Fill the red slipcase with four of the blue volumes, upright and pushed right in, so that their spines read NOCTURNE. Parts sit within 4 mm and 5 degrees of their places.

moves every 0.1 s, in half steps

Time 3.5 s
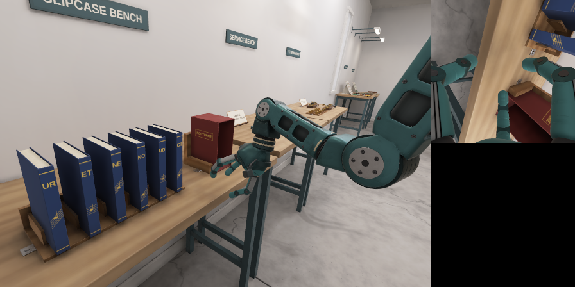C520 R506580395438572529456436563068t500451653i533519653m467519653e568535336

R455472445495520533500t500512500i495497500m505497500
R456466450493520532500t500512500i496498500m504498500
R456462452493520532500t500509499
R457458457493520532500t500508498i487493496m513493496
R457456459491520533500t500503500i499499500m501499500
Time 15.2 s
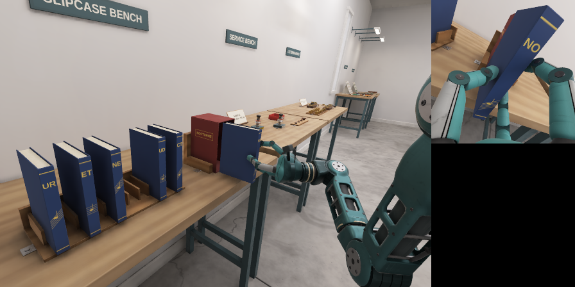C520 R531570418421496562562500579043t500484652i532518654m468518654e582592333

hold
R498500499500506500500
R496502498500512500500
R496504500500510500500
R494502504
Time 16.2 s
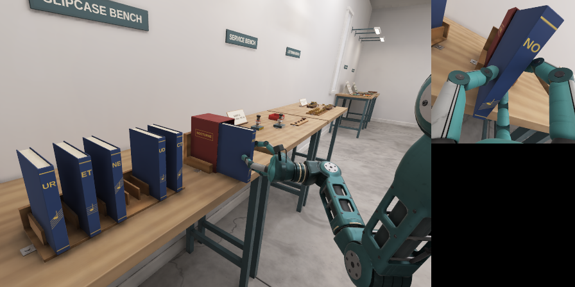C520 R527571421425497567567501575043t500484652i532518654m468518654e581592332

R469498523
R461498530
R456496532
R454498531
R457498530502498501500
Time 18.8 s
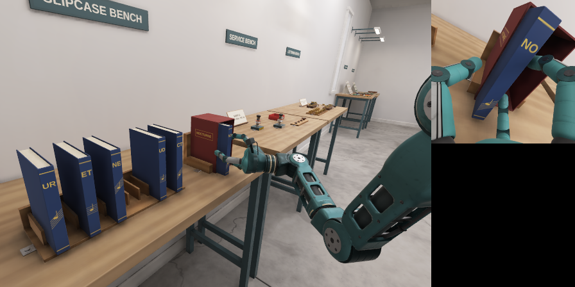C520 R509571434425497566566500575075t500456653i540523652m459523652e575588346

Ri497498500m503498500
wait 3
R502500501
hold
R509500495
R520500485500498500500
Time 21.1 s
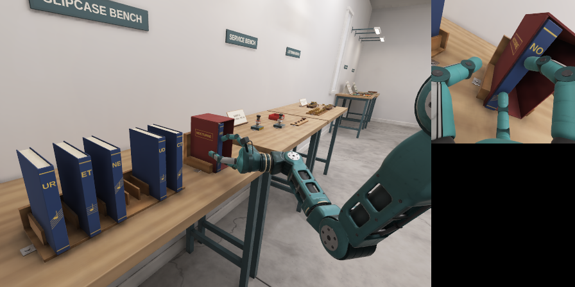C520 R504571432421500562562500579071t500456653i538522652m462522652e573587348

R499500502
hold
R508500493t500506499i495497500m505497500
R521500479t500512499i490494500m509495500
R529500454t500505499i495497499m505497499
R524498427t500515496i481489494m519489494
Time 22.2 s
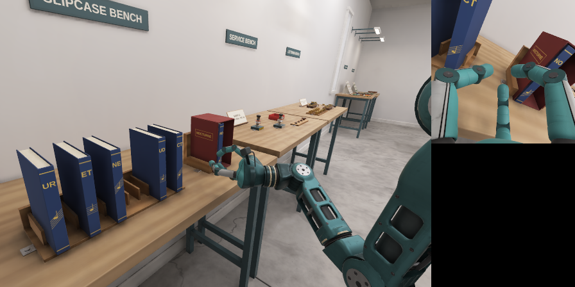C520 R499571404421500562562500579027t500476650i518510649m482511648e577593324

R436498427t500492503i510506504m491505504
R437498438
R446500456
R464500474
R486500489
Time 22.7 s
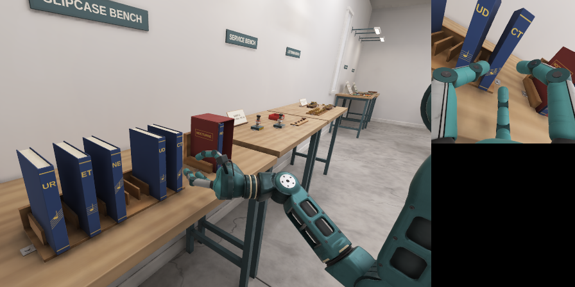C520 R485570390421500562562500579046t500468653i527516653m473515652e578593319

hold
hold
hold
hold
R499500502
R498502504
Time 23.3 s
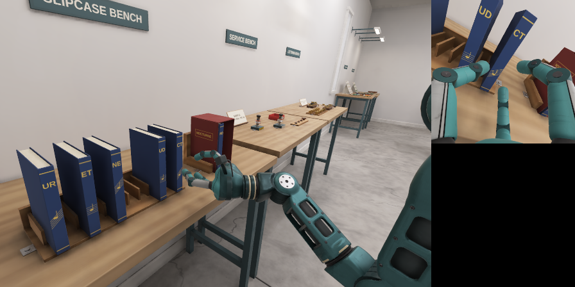C520 R484570390421500561561500579047t500468653i528516653m473516652e578593319

hold
hold
hold
R489498513
R476498526
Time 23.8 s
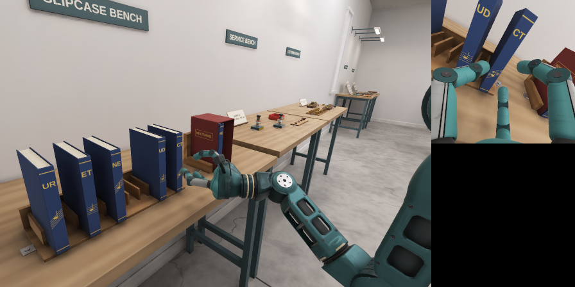C520 R484570391421500561561500579047t500468653i528516653m473516652e577593320

R467500535
R463500535
R462500533
R465500527
R470500516
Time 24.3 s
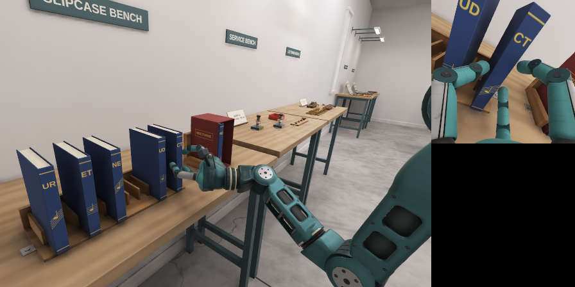C520 R473570401421500561561500579047t500468653i528516653m473516652e569592330

R475500506
R485500499
hold
hold
Rm499500500
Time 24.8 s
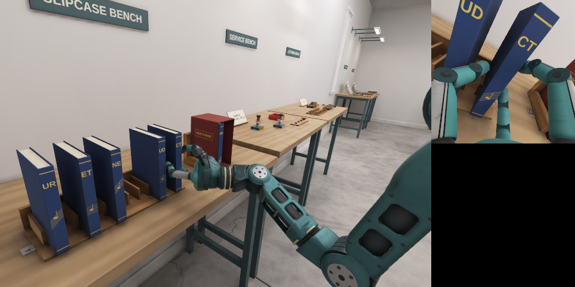C520 R471570401421500561561500579047t500468653i528516653m473516652e567591331

Rt500511500i503501500m497502500
Rt500518499
Rt500523494
Rt500525491
Rt500526488
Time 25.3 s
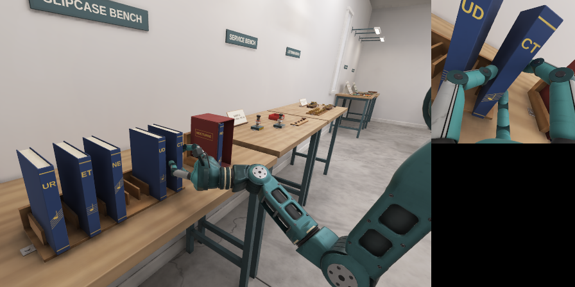C520 R470570401421500561561500579043t500483652i531518653m469518653e567591331

Rt500526487
Rt500527486i498499499
Ri497498499m502499500
Ri495497499m503498500
Ri494497498m505497499
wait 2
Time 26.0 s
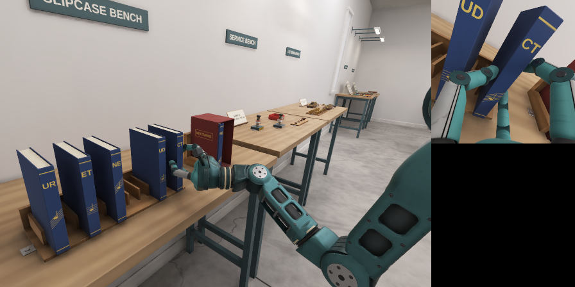C520 R471570401421500561561500579043t500484653i531518653m469518653e567591331

R517492488503502504500
R536488471505502504500
R561488452505500504500
R580490441
R588494434
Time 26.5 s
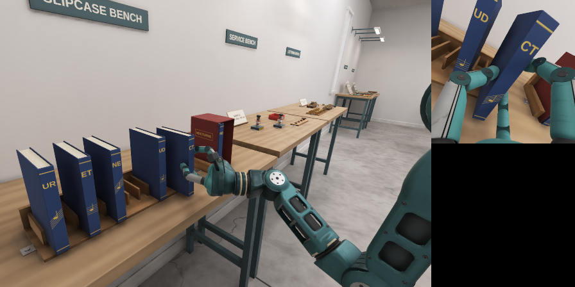C520 R482569392421498561561500579045t500485653i533519653m466520653e576593321

R587498435
R590500452
R594500476
R587500522
R577498562
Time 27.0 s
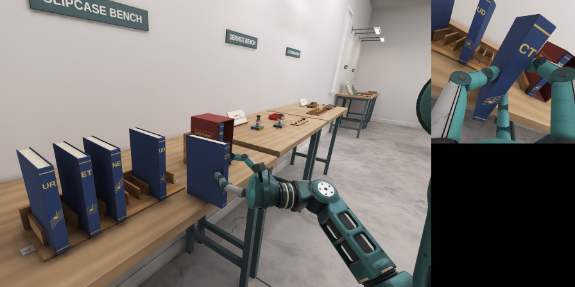C520 R504569382421498561561500579046t500485653i534520653m465520653e585592304

R570498585
R569500591
R567498590
R566498588
R564498584
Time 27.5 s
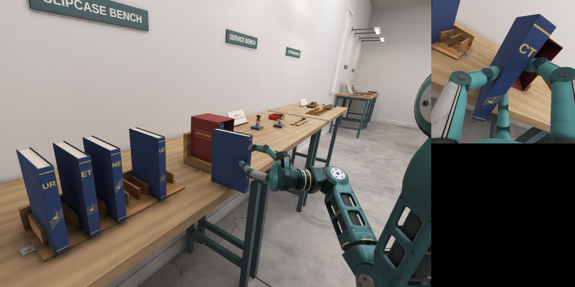C520 R525570406421498561561500579046t500485653i534520653m465520653e580593322

R559498580
R547498567
R535498552
R515498529
R501498512
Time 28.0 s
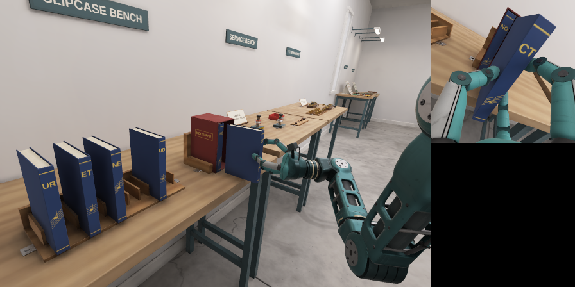C520 R536570422421497561561500579046t500485653i534520653m465520653e583591338

R495498502
R496498500
R498498499501502503500
R500498500
hold
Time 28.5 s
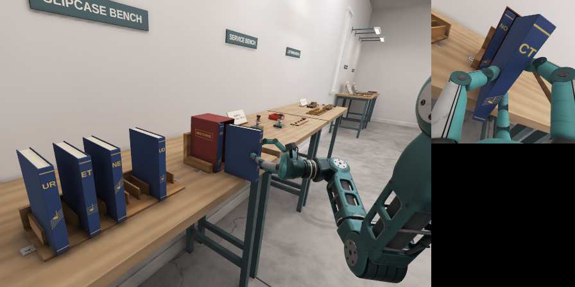C520 R535570422422497562562500578046t500485653i534520653m465520653e583591338

hold
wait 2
R502496496
hold
hold
R500498500504500502500
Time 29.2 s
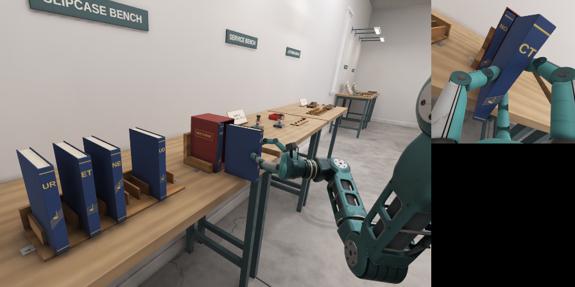C520 R535570422422497562562500578046t500485653i534520653m465520653e583591337

hold
R501496498
R501488498
R501482498
R500484500
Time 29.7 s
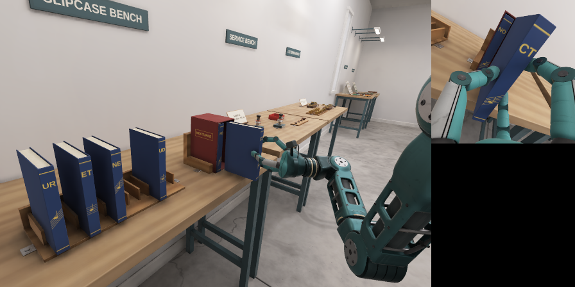C520 R535568422422497562562500578046t500485653i534520653m465520653e583591338

hold
hold
R501498498
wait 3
R501504498500500504500
R498510499499502506500
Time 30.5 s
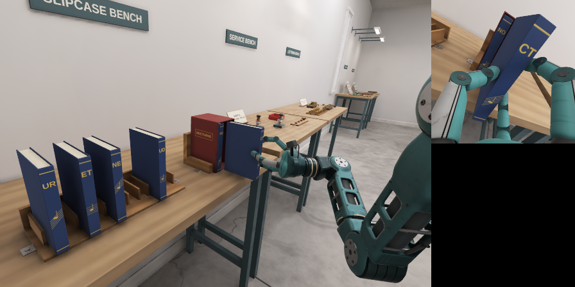C520 R535568422422496562562501578046t500485653i534520653m465520653e583591338

R497510501
R494504504
R490500506
R489498508
R487498509
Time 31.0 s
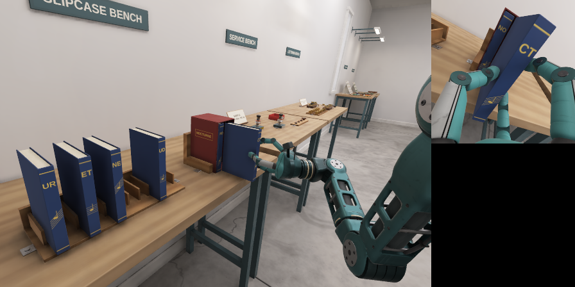C520 R533570424422495563563502578046t500485653i534520653m465520653e582591338

R483498512
R476498517
R469498523
R462496528
R456496532
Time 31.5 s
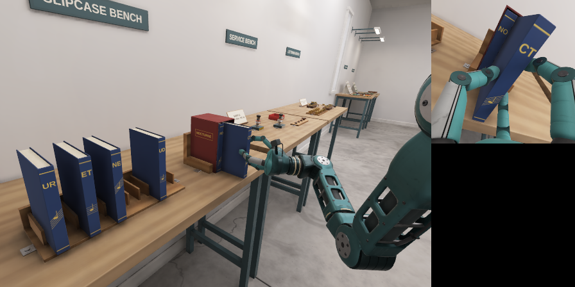C520 R524569430422495563563502578046t500485653i534520653m465520653e581589343

R453496533
R457498530
R463498526
R470498521
R478500514502498501500
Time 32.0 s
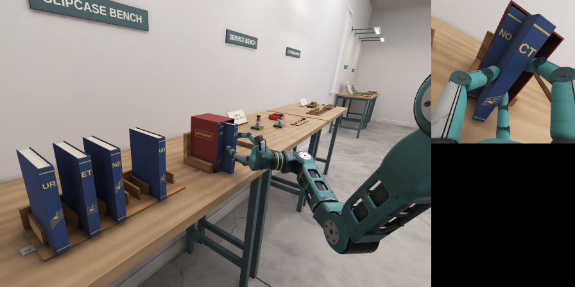C520 R514570437422495563563502578046t500485653i534520653m465520653e577586350

R487498509
R494498504
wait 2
R501498498t500519490i497498500m504498499
Rt500507497i499499500m501499500
R503498499t500499500i501500500m499500500
Rt500499500
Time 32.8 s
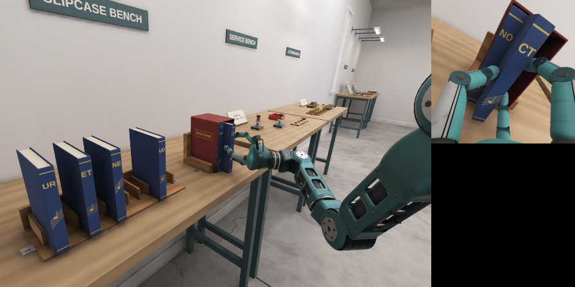C520 R513570438422495562562501578048t500484653i534520653m465520653e576585352

R500500500t500499500i502501500m498501500
Rt500499499i503502500m498501500
Rt500494499i506503500m495503500
Rt500481498i510506499m490506499
Rt500474499i511506499m489506499
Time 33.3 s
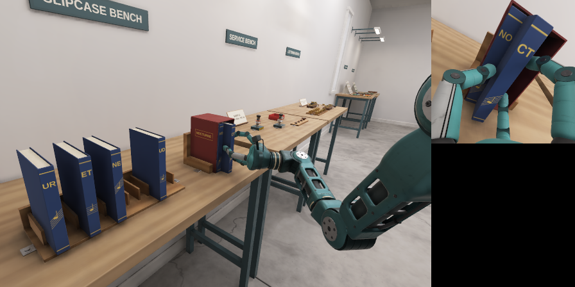C520 R513570438422494562562501578062t500475652i540523653m459524653e576585352

Rt500481500i506504499m494503499
Ri501501500m499500500
Ri498499500m503498500
Ri497498500m504498500
Ri496498500m504497500
Ri496497500m504497500
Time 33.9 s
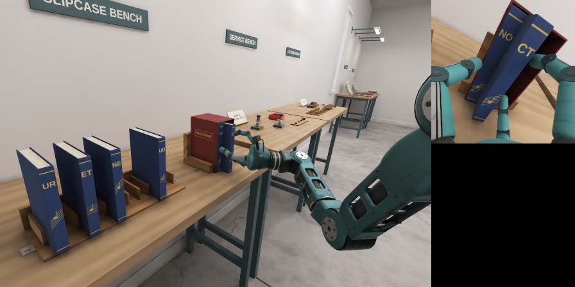C520 R513570438422495562562501578080t500456652i544526652m456525653e576585352

Ri495497500m505497500
Ri496497500m505497500
Rm503498500
Ri498499500
hold
R502500501
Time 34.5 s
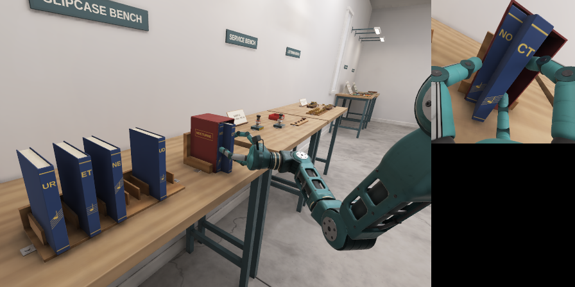C520 R513570438422495562562501578071t500456652i538522652m462522653e576585352

hold
R503498499
R513500491498500499500
R525502481499500497500
R532502475498500495500
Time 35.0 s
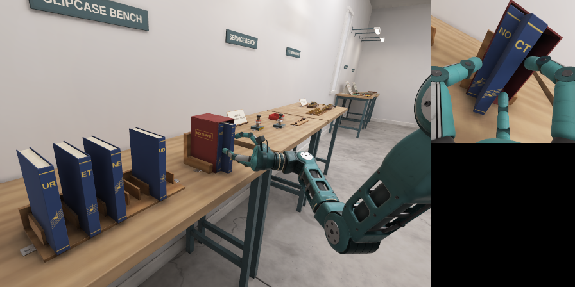C520 R517570436422496562562501578071t500456652i538522652m462522653e577586350

R531504473498500495500
R517504475498500495500
R502506479
R487502480499500497500
R481502484
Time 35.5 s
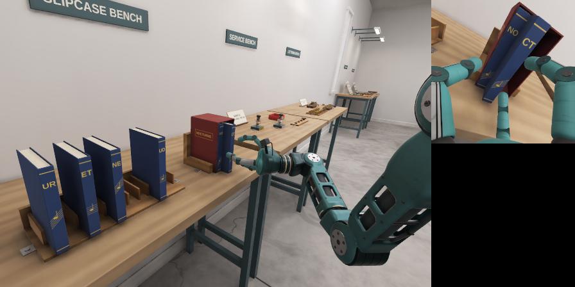C520 R518571430422500562562500578071t500456652i538522652m462522653e579588345

R477500498
R472500513
R463500526
R457500533
R464500529
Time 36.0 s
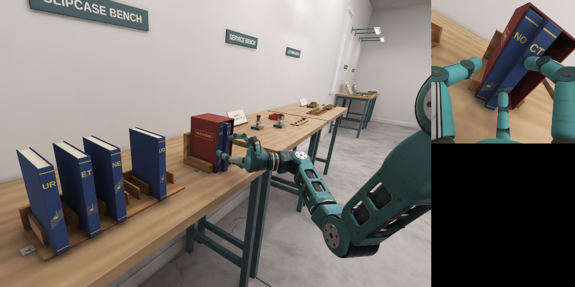C520 R509571435422500562562500578071t500456652i538522652m462522652e575587348

R473500520
R486500511
hold
hold
R514500485t500505500i496497500m505497500
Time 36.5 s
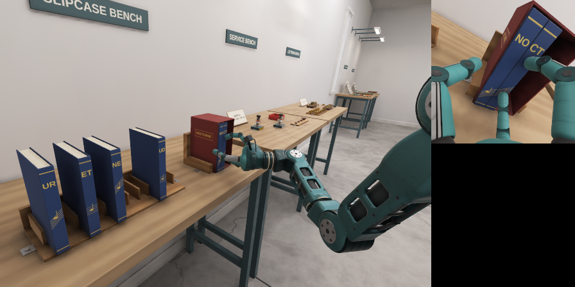C520 R507571437422500563563500578071t500456652i538522652m462522652e574586351

R529500463t500511500i491495500m510495500
R523500434t500502500i499499500m501499500
R505498411t500509498i488493497m512493497
R473498405t500502500i498499500m502499500
R448498410t500504500i497498500m504498500
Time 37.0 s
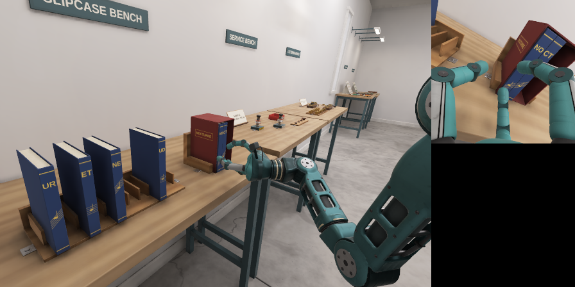C520 R507571416422500563563500578049t500466652i528516651m472516651e577591335

R436500416t500505499i494497499m506497499
R436500416t500518494i478487491m522487490
R437498414t500501500i499499500m502499500
R435498413t500495502i506503503m493504503
R435500413
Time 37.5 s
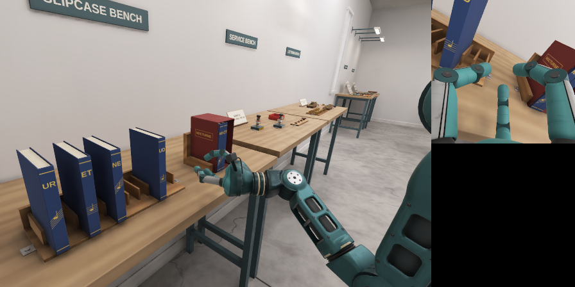C520 R490571393422500563563500578040t500470652i524514651m476514651e578593320

R437500414
R437500414
R437500414
R437498414
R435500415
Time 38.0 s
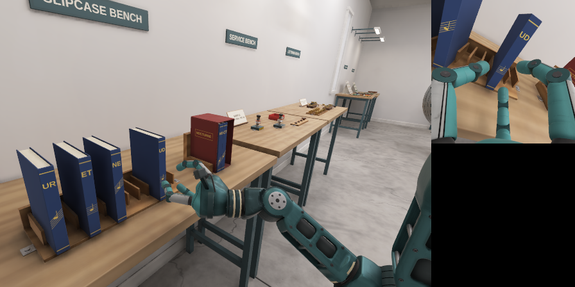C520 R473571371422500563563500578047t500468652i527516653m472516653e581593315

R435500415
R435500413
R437498414
R437498414500498500500
R435500413
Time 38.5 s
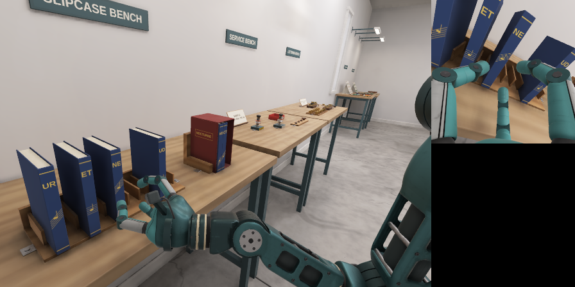C520 R455570347422500562562500578047t500468652i527516653m472516653e574593317

R435500415500498500500
R432498420
R429498426
R437500443
R449500462
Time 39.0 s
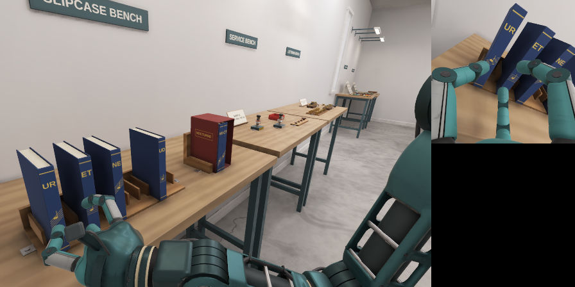C520 R439570330422500562562500578047t500468652i527516653m472516653e558590314

R473500482
R492500494
hold
hold
hold
hold
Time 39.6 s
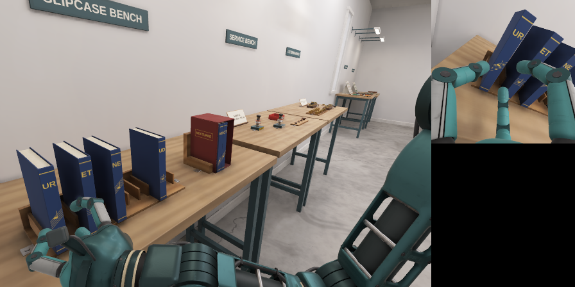C520 R435570327421500562562500579047t500468652i527516653m472516653e554589313

R499502502
hold
hold
R499500502
hold
hold
